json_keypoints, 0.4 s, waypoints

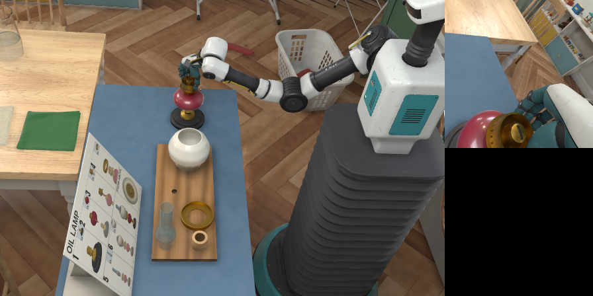R 588 -352 952, -1 1 -100, 61 -79 -1, 51, tips 15 14 124, 22 80 125, 4 79 125, -12 75 122, -28 77 109. Base. Camera 638 1062 2121, -10 -68 -73, -99 4 9
{"arm": {"points": [588.9, -353.2, 1071.8, 566.6, -323.9, 952.3, 610.0, -379.6, 951.4], "thumb": [14.7, 13.8, 124.4], "index": [21.7, 80.0, 125.3], "middle": [3.8, 78.7, 125.3], "ring": [-12.4, 74.9, 121.9], "little": [-27.7, 76.7, 109.3]}, "base": [0.0, 0.0, 0.000]}

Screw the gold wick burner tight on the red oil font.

{"arm": {"points": [589.6, -352.6, 1071.6, 593.0, -324.9, 951.6, 584.9, -379.9, 951.6], "thumb": [17.0, 29.0, 122.3], "index": [20.5, 71.9, 124.3], "middle": [3.8, 75.0, 124.4], "ring": [-12.4, 74.7, 121.9], "little": [-27.7, 76.5, 109.3]}, "base": [-0.1, 0.1, 0.000]}
